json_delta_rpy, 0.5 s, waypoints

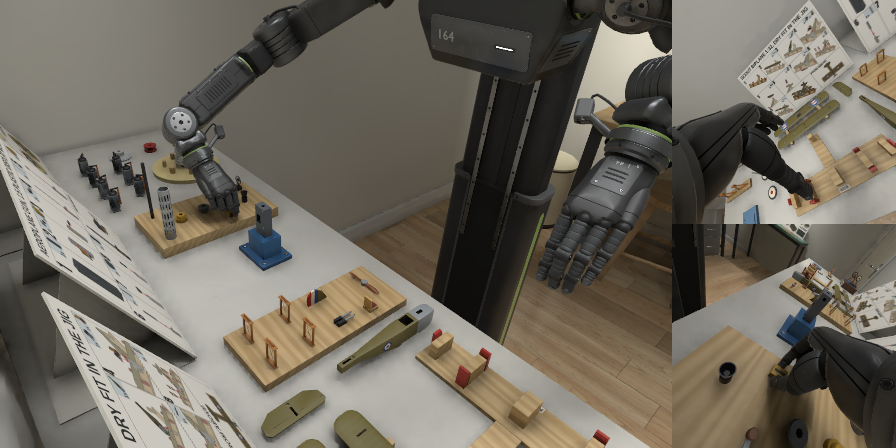R 431 -331 838, -21 1 -98, 4 100 0, 4, tips 13 27 105, 13 51 106, 5 37 56, -8 33 50, -18 33 45. L 395 327 1076, 0 0 -100, -100 0 0, 81, tips 13 10 103, 18 -89 104, 3 -90 105, -11 -90 102, -24 -88 86. Base. Camera 884 454 1384, -59 -60 -54, -73 68 4

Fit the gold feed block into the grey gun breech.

{"right": {"position": {"x": 0.0, "y": 0.0, "z": 18.0}, "rotation": {"roll": -0.2, "pitch": -0.1, "yaw": -0.7}, "grip": 0.00, "thumb": {"thumb_x": 0.8, "thumb_y": 10.5, "thumb_z": -3.4}, "index": {"index_x": 1.7, "index_y": -9.2, "index_z": -3.2}, "middle": {"middle_x": 0.0, "middle_y": 0.0, "middle_z": -2.4}, "ring": {"ring_x": 0.0, "ring_y": 1.0, "ring_z": -2.3}, "little": {"little_x": 0.0, "little_y": 1.0, "little_z": -1.7}}, "left": {"position": {"x": -1.0, "y": 0.0, "z": -0.4}}}
